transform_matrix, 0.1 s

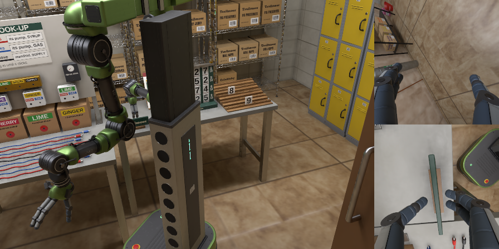R 445 -354 848, 0 0 -100, -72 69 0, 34, tips 0 -27 145, 12 25 147, -12 25 146. L 86 562 919, 1 59 -81, -2 -81 -59, 126, tips 0 75 145, 12 -74 147, -12 -74 147. Base. Camera -788 988 1760, 46 -74 -49, -86 -50 -6
right matrix: -0.694 -0.720 -0.002 0.445 -0.720 0.694 -0.004 -0.354 0.005 -0.001 -1.000 0.848; gripper: 0.034; thumb: 0.000 -0.027 0.145; index: 0.012 0.025 0.147; middle: -0.012 0.025 0.146
left matrix: 1.000 -0.016 0.015 0.086 -0.021 -0.808 0.589 0.562 0.003 -0.589 -0.808 0.919; gripper: 0.126; thumb: 0.000 0.075 0.145; index: 0.012 -0.074 0.147; middle: -0.012 -0.074 0.147
base: 0.000 0.000 0.000

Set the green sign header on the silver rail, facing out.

right matrix: -0.694 -0.720 -0.002 0.445 -0.720 0.694 -0.005 -0.355 0.005 -0.002 -1.000 0.842; gripper: 0.035; thumb: 0.000 -0.026 0.145; index: 0.012 0.026 0.147; middle: -0.012 0.026 0.146
left matrix: 1.000 -0.016 0.015 0.086 -0.021 -0.808 0.589 0.562 0.002 -0.590 -0.808 0.919
